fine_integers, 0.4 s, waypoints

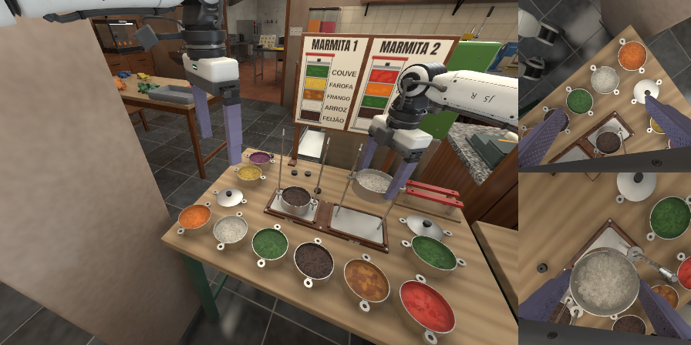R 579 -322 199, 0 0 -100, -98 -19 0, 103. L 538 85 338, 0 0 -100, 82 57 0, 128. Base. Head 0 37. Camera 157 0 549, 80 0 -61, 0 -100 0
57878,-32227,19853,24246,-19938,-29,10274,53753,8536,33793,-14519,-27847,30,12771,0,0,0,-17,6506

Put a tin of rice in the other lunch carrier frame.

57793,-32197,10796,24253,-19951,-30,9291,53738,8551,33798,-14518,-27847,26,12771,9,-11,-1,-24,6503
